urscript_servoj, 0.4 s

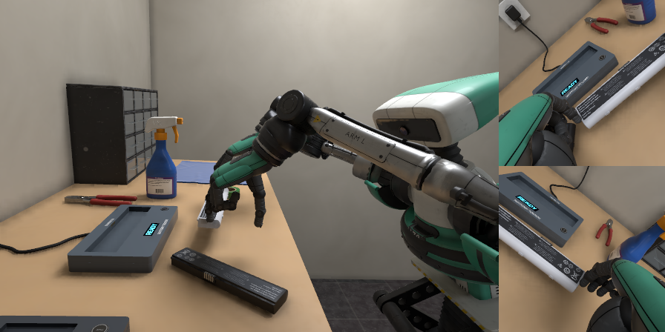R joints 125 44 -76 106 -106 86 -120, 595 -95 68, 4 8 -100, 100 6 5, 74, tips 15 2 125, 20 91 125, 4 92 125, -12 92 122, -27 94 108. L joints 135 48 -89 101 87 -76 45, 607 128 68, -1 -7 -100, -98 19 0, 50, tips 15 -2 124, 14 -91 126, 6 -44 75, -10 -40 66, -21 -39 59. Torso joints 86. Camera 611 629 278, -5 -97 -22, -100 5 5
servoj([2.1841, 0.7592, -1.3346, 1.8441, -1.8456, 1.4952, -2.0964]) # right
rq_move(58) # right
set_thumb([0.015, 0.002, 0.125]) # right
set_index([0.020, 0.091, 0.125]) # right
set_middle([0.004, 0.092, 0.125]) # right
set_ring([-0.012, 0.092, 0.122]) # right
set_little([-0.027, 0.094, 0.108]) # right
servoj([2.3580, 0.8428, -1.5554, 1.7588, 1.5157, -1.3212, 0.7905]) # left
rq_move(122) # left
set_thumb([0.015, -0.002, 0.124]) # left
set_index([0.014, -0.091, 0.126]) # left
set_middle([0.006, -0.044, 0.075]) # left
set_ring([-0.010, -0.040, 0.066]) # left
set_little([-0.021, -0.039, 0.059]) # left
set_torso([0.086])

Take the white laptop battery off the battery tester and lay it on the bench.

servoj([2.1370, 0.8866, -1.3275, 2.0617, -1.8384, 1.4832, -2.0287]) # right
rq_move(52) # right
set_index([0.034, 0.094, 0.125]) # right
set_ring([-0.013, 0.092, 0.122]) # right
servoj([2.3222, 0.8995, -1.5538, 1.9552, 1.4934, -1.2844, 0.8899]) # left
rq_move(118) # left
set_index([0.026, -0.093, 0.126]) # left
set_middle([0.005, -0.044, 0.074]) # left
